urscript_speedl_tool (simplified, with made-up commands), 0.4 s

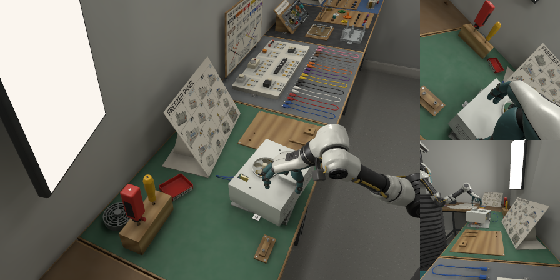R 190 771 694, 2 100 4, -94 0 33, 72, tips 15 3 124, 24 90 125, 6 91 125, -10 40 66, -21 39 60. Base. Camera 927, -2 64 76, 100 3 0

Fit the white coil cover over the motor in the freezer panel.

speedl(in_tool([-0.147, -0.013, -0.009, 0.06, -0.13, 0.59]), a=5)
rq_move(62)
set_thumb([0.000, 0.000, 0.000])
set_index([0.000, 0.000, 0.000])
set_middle([0.000, 0.000, 0.000])
set_ring([0.000, 0.000, 0.000])
set_little([0.000, 0.000, 0.000])
set_base([0.000, 0.000, 0.000])
